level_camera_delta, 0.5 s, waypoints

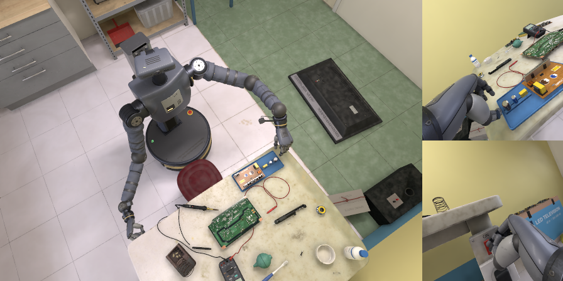R -416 1487 30, 86 24 -46, -30 -48 -82, 0, tips 21 43 80, 19 40 121, 6 44 75, -10 40 66, -22 39 60. L 309 1282 457, -5 94 -33, -33 29 90, 20, tips 15 -22 124, 15 -71 126, 6 -44 74, -10 -40 66, -21 -39 60. Base. Camera 2137, -3 93 38, 100 4 0

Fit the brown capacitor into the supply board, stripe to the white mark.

R465492561t500500500i499509504m500500500r500500500l500501500 L496516476531481499501t500500500i500500500m500500499r500500500l501500500 B500500501
